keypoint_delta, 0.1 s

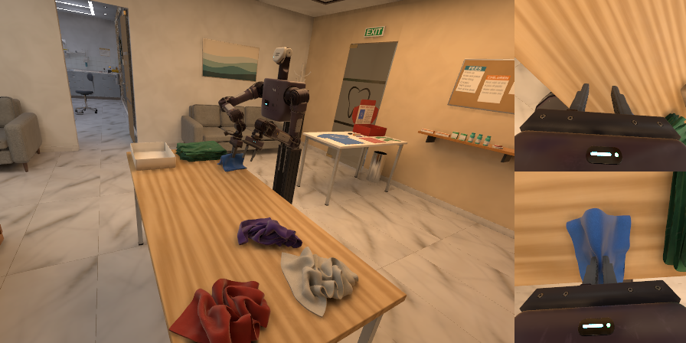R -112 537 1634, -15 98 -9, -50 1 87, 9. L -8 461 1389, -30 94 -17, -94 -27 19, 40. Base. Camera 1423, 4 36 93, 99 -11 0

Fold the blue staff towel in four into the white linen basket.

R481466489499501504503500496 L500500500 B500500500
